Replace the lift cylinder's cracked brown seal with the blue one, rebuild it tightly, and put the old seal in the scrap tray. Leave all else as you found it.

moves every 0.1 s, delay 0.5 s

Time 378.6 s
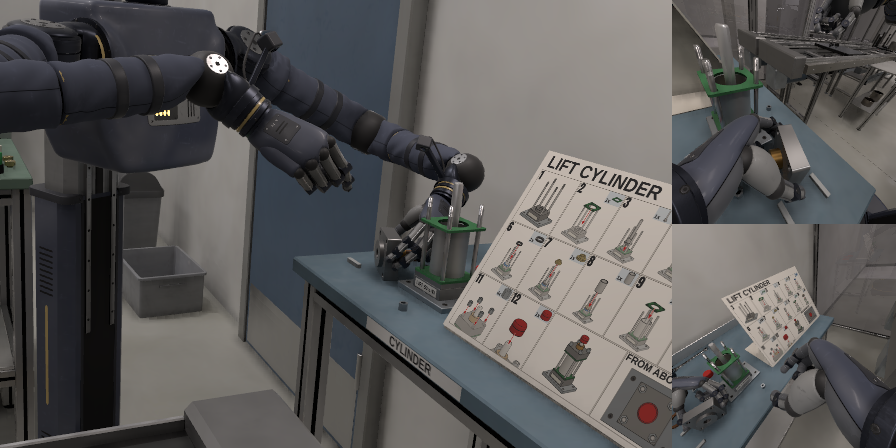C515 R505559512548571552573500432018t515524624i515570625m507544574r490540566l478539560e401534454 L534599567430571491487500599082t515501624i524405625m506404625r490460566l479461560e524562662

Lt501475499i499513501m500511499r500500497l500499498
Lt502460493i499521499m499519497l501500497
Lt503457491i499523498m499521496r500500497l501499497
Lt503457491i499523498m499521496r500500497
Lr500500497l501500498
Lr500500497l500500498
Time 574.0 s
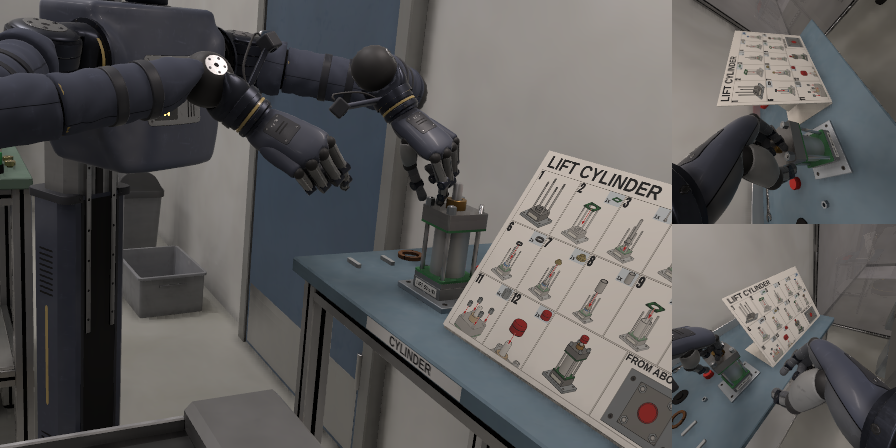C515 R505559512548571552573500432011t515528624i515565625m506543574r490540566l479539560e401539455 L545569547525594523433500574011t516471624i515435625m506457575r490460566l479461559e538536631

Lt501495498i501506498m500500499
Lt501489496i502512496m500500497r500500497l500500498
Lt502483493i503518492l501500497
Li503517493m500500497r500500497
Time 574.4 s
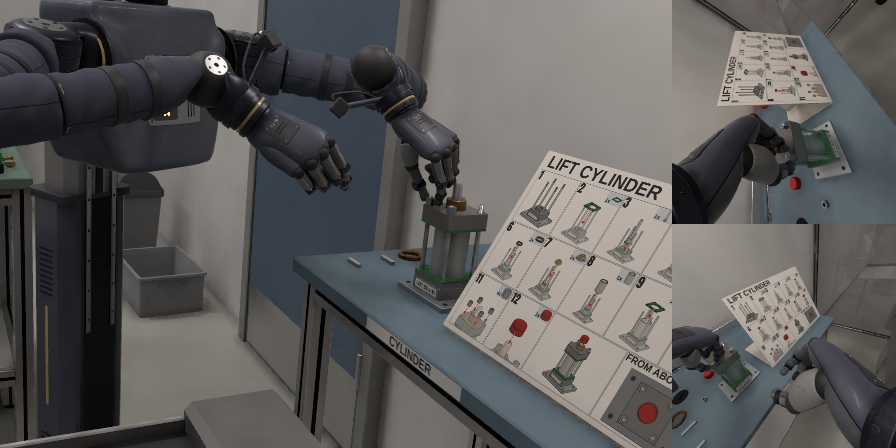C515 R505559512548571552573500432011t515528624i515565625m506543574r490540566l479539560e401539455 L545569547526594523433500574003t515466625i515439626m506457574r490460566l479461559e538536631

L499500501500507500500t502483494i503517493m500500497r500500497l501499497
L499500501500525500500t502487496i502513496m500500497r500500497
L498500502500540501500t501492498i501508498m500500497r500500497l500500498
L498500503500546501500t501490497i501509497m500500497r500500497l500500498e496500540
